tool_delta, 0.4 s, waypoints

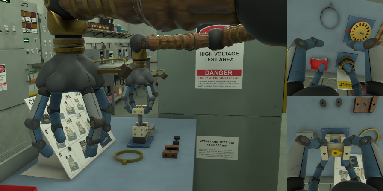R -20 278 1300, 0 100 0, -83 0 -55, 75, tips 0 -47 178, 48 -1 178, -1 47 178, -49 0 178. L -145 195 598, 0 100 0, 68 0 -73, 99, tips 0 59 179, 60 0 179, 0 -59 179, -59 0 179. Camera 1274, 0 17 99, 100 2 0

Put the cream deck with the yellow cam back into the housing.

R500501518500500500485t500510497i489505497m506488496r514492495 L500500500500500500501t500500500i500500500m500500500r500500500
